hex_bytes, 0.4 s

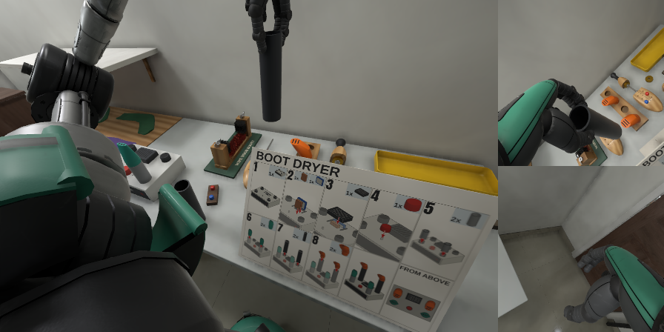R 550 300 -105, -1 100 0, 99 1 16, 68, tips 15 5 124, 23 88 126, 6 88 125, -10 40 66, -21 39 60. L 32 79 419, 2 100 0, -61 1 -79, 36, tips 16 -20 124, 24 -71 125, 6 -71 125, -10 -43 56, -22 -42 51. Base. Head 46 38. Camera 534, -7 68 73, 100 9 0

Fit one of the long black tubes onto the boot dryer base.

80080080080080080049880080080080080080080080080080080080080080080037F9487A97FF7F7687C72800800800800800800800800800800800800800800800800800800800800
